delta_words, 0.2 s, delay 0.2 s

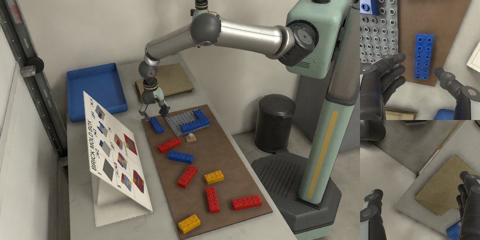R 69 704 1486, 0 100 0, -52 0 -85, 126, tips 0 -75 145, 23 74 147, 0 74 147, -23 74 147. L -156 876 1099, 2 100 0, -90 1 -43, 50, tips 0 35 145, 23 -33 147, 0 -33 147, -23 -33 147. Base. Camera 938, -4 64 77, 100 6 0

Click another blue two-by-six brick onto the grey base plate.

R right 0 L left 5 down 8 near 1 tipaway 0 close 1t500500500i500500500m500500500r500500500 B500500500
